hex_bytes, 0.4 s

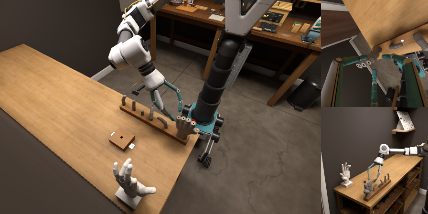R 69 501 391, 50 81 -31, 11 29 95, 52, tips 0 -32 200, 28 16 200, -28 16 200. Base. Camera 653, 3 76 65, 100 -3 0

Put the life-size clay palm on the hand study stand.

804805955800800800B1D800800800800800800800800800800800800
